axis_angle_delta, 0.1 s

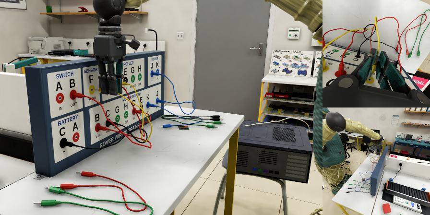R 728 186 1067, 0 0 -100, 0 100 0, 11. Camera 224 888 1233, 42 -87 -25, -90 -44 1

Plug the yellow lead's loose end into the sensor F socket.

position: 0.7 0.1 0.0; rotation: -0.48 0.11 -0.87 0.2; gripper: 0.0
